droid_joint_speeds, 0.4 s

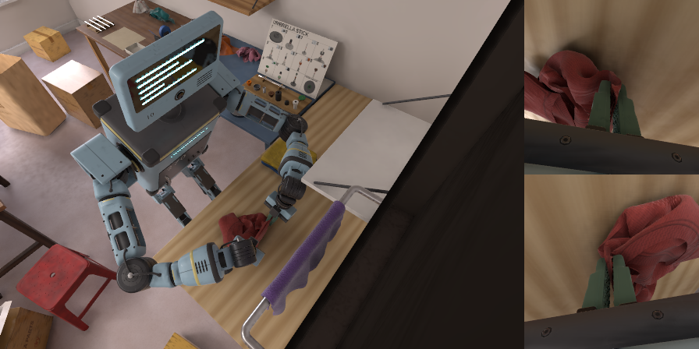R joints 95 31 -73 89 -86 86 -39, 498 -90 835, -24 35 -90, -97 -11 22, 6. L joints 91 26 -69 91 -93 85 -30, 484 45 828, -22 -36 -91, 98 -4 -21, 5. Torso joints 390. Base. Camera 813 -345 1854, -39 43 -81, 77 63 -4

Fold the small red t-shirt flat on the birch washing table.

[0.03, -0.18, -0.01, -0.43, -0.05, -0.02, -0.26, 0.94, 0.03, -0.11, 0.00, -0.37, -0.03, -0.04, -0.27, 1.00, 0.000, 0.000, 0.000, 0.000]
